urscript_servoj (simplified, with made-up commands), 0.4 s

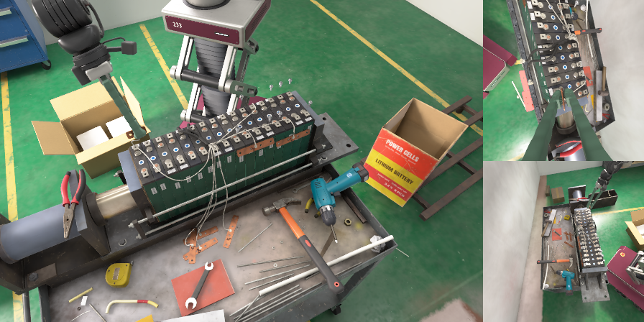R joints 39 69 76 91 123 -52 -96, 649 123 300, 15 42 -90, 63 65 41, 3. Torso joints 214. Camera 1012 530 825, -56 -24 -80, -37 93 -1
servoj([0.6720, 1.2096, 1.3346, 1.5908, 2.1405, -0.9134, -1.6721])
rq_move(247)
set_torso([0.214])

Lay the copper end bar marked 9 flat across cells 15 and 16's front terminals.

servoj([0.6595, 1.2355, 1.3148, 1.5915, 2.1049, -0.8908, -1.7030])
rq_move(254)
